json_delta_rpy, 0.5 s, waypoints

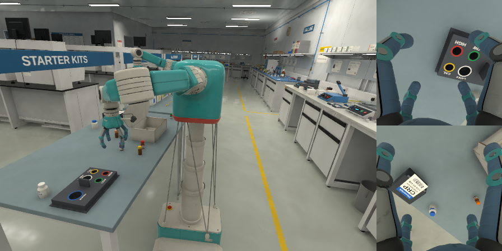R 476 -325 315, 0 0 -100, 0 100 0, 126, tips 0 -73 123, 72 0 123, 0 72 123, -72 0 123. L 348 361 158, -1 0 -100, -84 54 1, 90, tips 0 54 124, 49 0 124, 0 -49 124, -49 0 124. Base. Camera -31 1073 538, 7 -93 -36, -99 -10 4

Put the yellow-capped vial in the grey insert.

{"right": {"position": {"x": 0.0, "y": -0.1, "z": 0.0}}, "left": {"position": {"x": 3.9, "y": -94.1, "z": -54.1}, "rotation": {"roll": 0.0, "pitch": -0.6, "yaw": 16.3}, "grip": 0.49, "thumb": {"thumb_x": 0.0, "thumb_y": -15.2, "thumb_z": 0.0}, "index": {"index_x": -14.8, "index_y": 0.0, "index_z": 0.1}, "middle": {"middle_x": 0.0, "middle_y": 14.8, "middle_z": 0.1}, "ring": {"ring_x": 14.8, "ring_y": 0.0, "ring_z": 0.1}}}
